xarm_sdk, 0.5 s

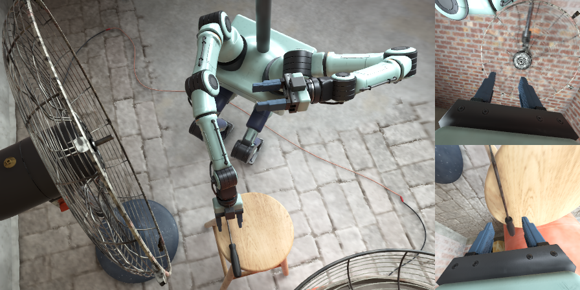R 509 228 527, 36 31 -88, -66 75 0, 60. L 272 161 978, 62 -78 -1, 78 62 8, 50. Camera 762 321 1775, -36 -21 -91, -51 86 1
right.set_servo_cartesian([509.3, 227.9, 527.2, 179.9, 28.3, -138.9])
right.set_gripper_position(543)
left.set_servo_cartesian([271.9, 161.5, 977.8, 95.1, 85.3, 43.5])
left.set_gripper_position(456)

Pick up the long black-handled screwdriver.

right.set_servo_cartesian([510.2, 228.9, 517.1, 179.9, 28.3, -138.9])
left.set_servo_cartesian([271.7, 161.6, 978.4, 91.6, 85.3, 40.1])
